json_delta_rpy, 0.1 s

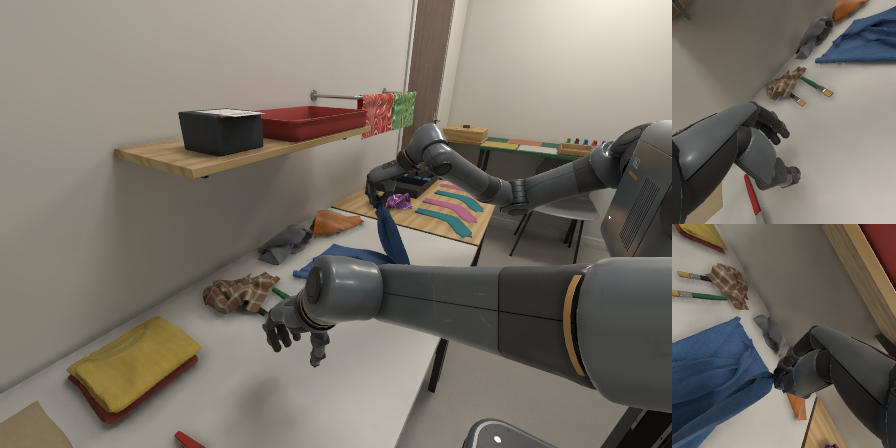R 632 -88 995, 14 -18 -97, 94 35 7, 0, tips 15 38 124, 24 51 125, 6 51 126, -13 47 121. L 549 381 901, -1 0 -100, -97 26 1, 47, tips 17 -15 123, 26 -79 125, 6 -79 124, -15 -78 121. Base. Camera 311 672 1317, 47 -77 -43, -85 -53 2

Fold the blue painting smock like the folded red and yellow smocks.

{}
